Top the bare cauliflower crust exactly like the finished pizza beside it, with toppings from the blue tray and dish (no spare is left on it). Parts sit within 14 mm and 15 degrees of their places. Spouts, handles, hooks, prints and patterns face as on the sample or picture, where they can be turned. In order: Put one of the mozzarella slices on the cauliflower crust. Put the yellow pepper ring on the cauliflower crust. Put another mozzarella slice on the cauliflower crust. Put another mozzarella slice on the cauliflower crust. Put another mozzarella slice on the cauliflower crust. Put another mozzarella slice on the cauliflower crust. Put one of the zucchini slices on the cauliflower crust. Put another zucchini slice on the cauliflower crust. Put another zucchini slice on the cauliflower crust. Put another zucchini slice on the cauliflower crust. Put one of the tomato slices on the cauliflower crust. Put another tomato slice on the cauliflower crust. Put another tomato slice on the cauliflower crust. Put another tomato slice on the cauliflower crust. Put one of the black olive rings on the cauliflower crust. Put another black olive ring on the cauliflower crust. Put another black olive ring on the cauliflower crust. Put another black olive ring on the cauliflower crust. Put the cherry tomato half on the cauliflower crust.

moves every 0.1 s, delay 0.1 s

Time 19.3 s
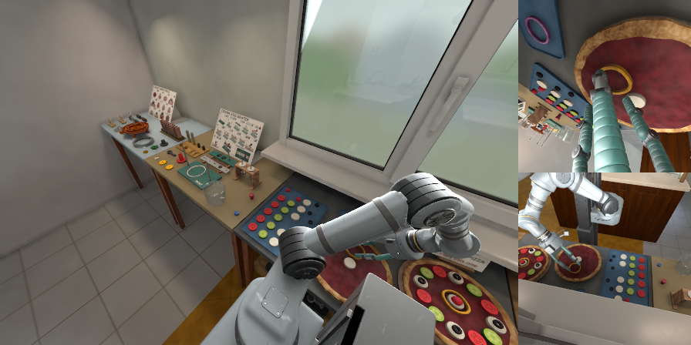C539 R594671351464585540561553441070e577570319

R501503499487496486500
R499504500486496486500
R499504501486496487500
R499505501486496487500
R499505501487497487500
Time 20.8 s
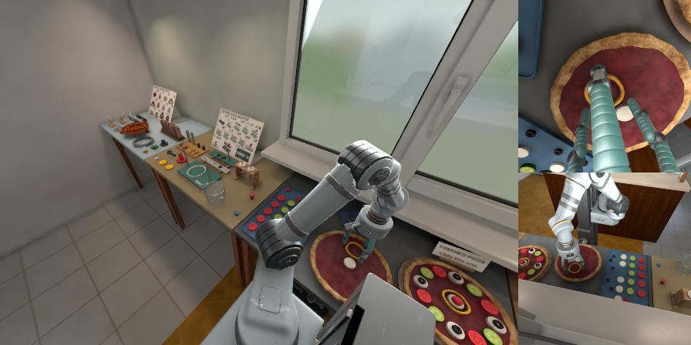C539 R593678352500600500579500438084e554564337

R500505500
hold
hold
R500500500500500500496
hold
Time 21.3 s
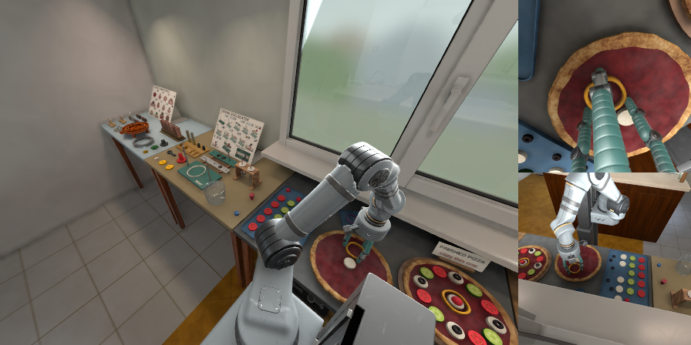C539 R593680352501600500579500438071e555565338

hold
R500500500500500500496
R500500500500500500509
hold
R500500500500500500490
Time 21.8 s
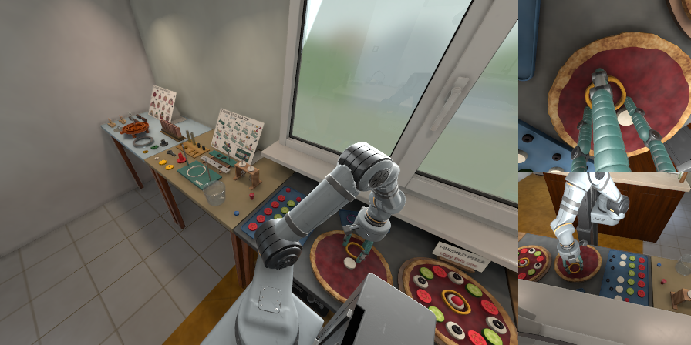C539 R593680352501600500579500438070e555565338

R500500500500500500509
R500497500
R500491500
R497485496500503500490
R492481490500508500510
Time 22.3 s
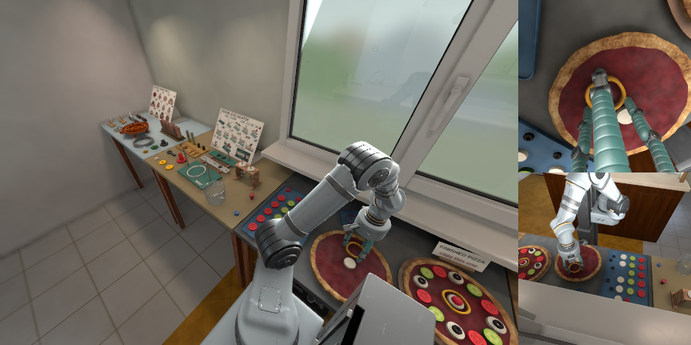C539 R593679352501600500579500438069e554564337

R484485482500512501500
R477493474500515501500
R477504474500515500493
R483513481499513500490
R491516490499508501500
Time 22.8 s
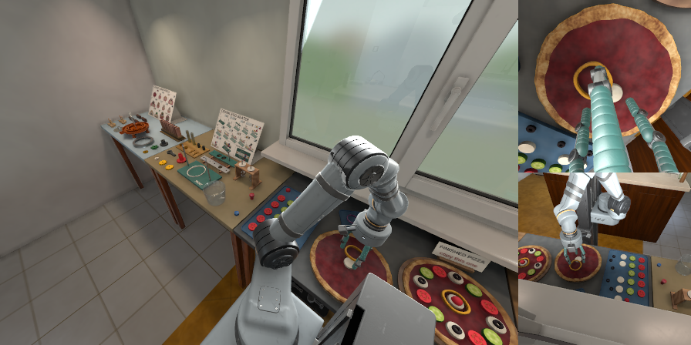C539 R585674342501600501563500423078e546557331

R497515496
R499510499
R499499501500500500500
hold
R501498501
